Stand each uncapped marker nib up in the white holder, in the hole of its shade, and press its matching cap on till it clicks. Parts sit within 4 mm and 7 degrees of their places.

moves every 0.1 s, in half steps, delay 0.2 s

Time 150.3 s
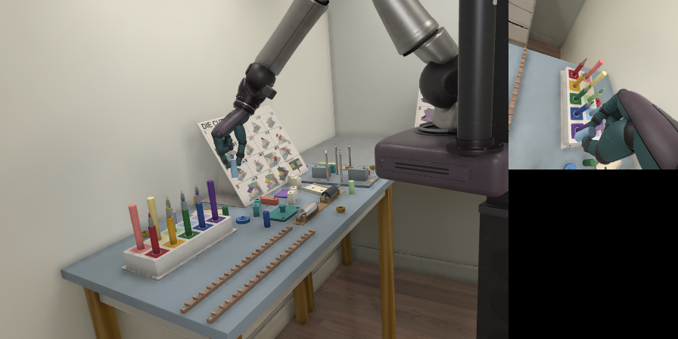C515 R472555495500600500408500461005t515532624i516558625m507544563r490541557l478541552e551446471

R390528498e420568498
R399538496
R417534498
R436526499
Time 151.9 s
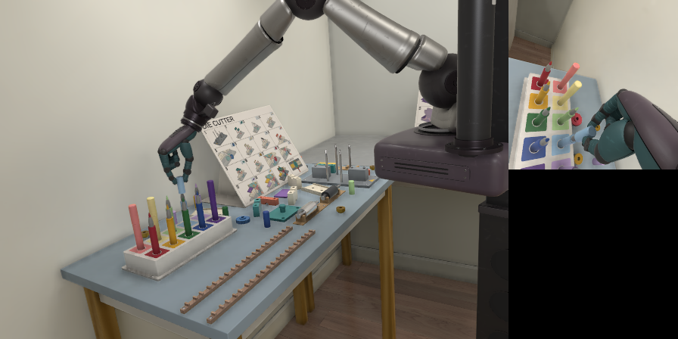C515 R438565495499600500407499462004t515533624i516558625m507545563r490543556l478542551e529466473

R504524499
R503516500
hold
hold
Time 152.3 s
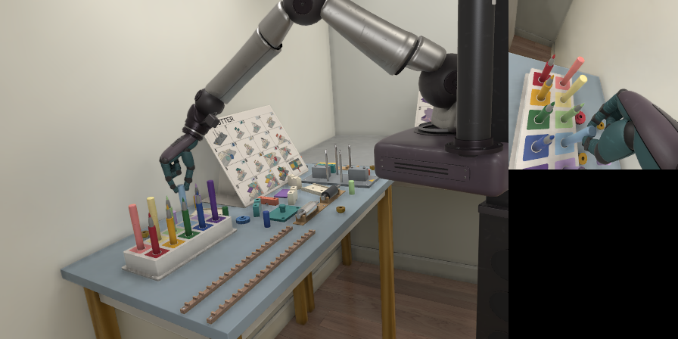C515 R438570495499600500407499462004t515533624i516558625m507545563r490543556l478542551e528469474

hold
R504504499t502514496i502486495
R504498499t500500501i500499500
Rt500498500i500502500
R504494499t500497500i499504500
R504480499t500493499i499509499m500500502r500499502l500499501e503494490
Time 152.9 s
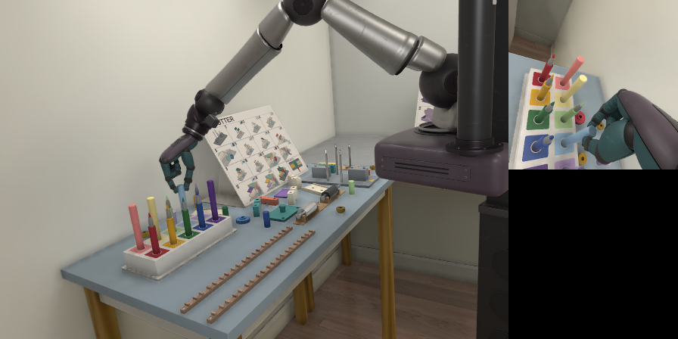C515 R438570495499600500407499462005t515532624i516558625m507545563r490543556l478542551e527469475

R508460504t500492500i499510500m500497504r500497503l500499503e511484487
R524442522t500496500i500507500m499500505r500498506l500499503e522470496
R544434545i500502500m499498506r500499504l501499506e533460508
R567450570500498500500m499500506r500500503l501499505e536460526
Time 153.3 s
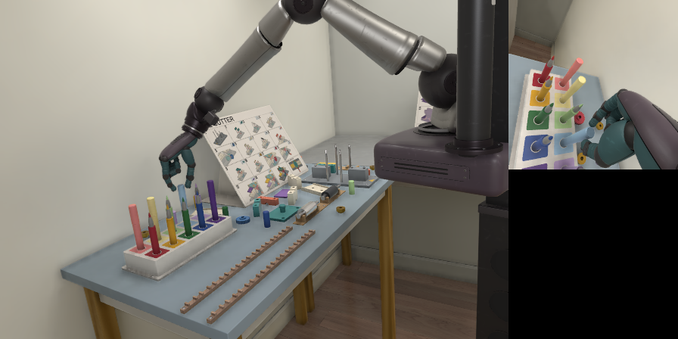C515 R438567496499600500407499462015t515525624i515566625m507544564r490541558l478541552e528468473

R580476583i500499500m500500502r500500502e532470538
R581520585m500500502r500500502l500499502e519490548
R573558578m500500502r500500502
R564590565500498497500m500500502r500500502l500500501
